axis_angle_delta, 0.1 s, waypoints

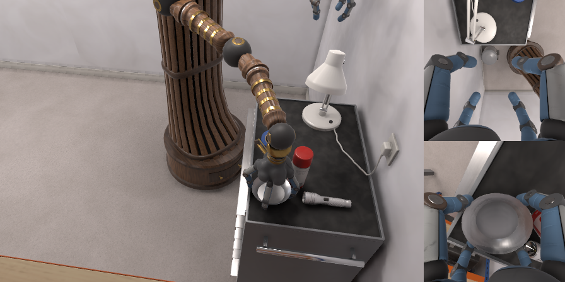R 921 -362 989, -1 0 -100, 82 57 0, 119, tips 0 -68 178, 69 0 179, 0 70 179, -68 0 179. L 639 131 1406, 0 0 -100, 0 -100 0, 101, tips 0 60 179, 60 0 179, 0 -60 179, -61 0 179. Camera 1356 -938 2005, -54 40 -74, 59 80 0

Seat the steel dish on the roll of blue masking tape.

right position: 0.0 0.0 0.6; rotation: -0.30 -0.95 0.11 0.3; gripper: 10.3; thumb: 0.0 0.4 -0.1; index: -0.6 0.1 -0.1; middle: 0.0 -0.6 -0.1; ring: 0.1 0.0 0.0
left position: 0.0 0.0 0.0; rotation: 0.00 -1.00 0.08 0.1; gripper: 10.2; thumb: 0.0 -0.1 0.0; index: 0.1 0.0 0.0; middle: 0.0 -0.1 0.0; ring: 0.0 0.0 0.0
